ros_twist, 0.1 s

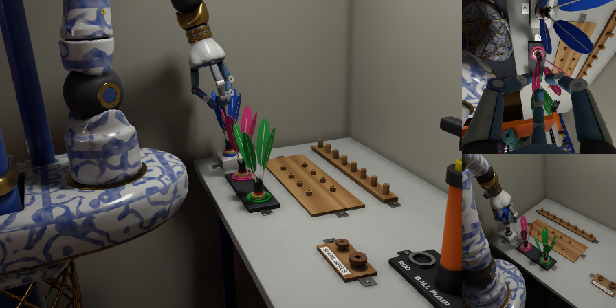R 361 128 207, 17 -24 -96, 80 -53 28, 24, tips 0 -20 146, 17 10 147, -17 10 147. Base. Camera -19 -911 475, 34 88 -35, 92 -38 -6

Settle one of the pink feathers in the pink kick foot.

twist: {linear: {x: 0.013, y: -0.020, z: -0.080}, angular: {x: 0.00, y: 0.00, z: 0.00}}
gripper: {position: 0.024}
thumb: {thumb_x: 0.000, thumb_y: 0.000, thumb_z: 0.000}
index: {index_x: 0.000, index_y: 0.000, index_z: 0.000}
middle: {middle_x: 0.000, middle_y: 0.000, middle_z: 0.000}
cmd_vel: {linear: {x: 0.000, y: 0.000}, angular: {z: 0.00}}
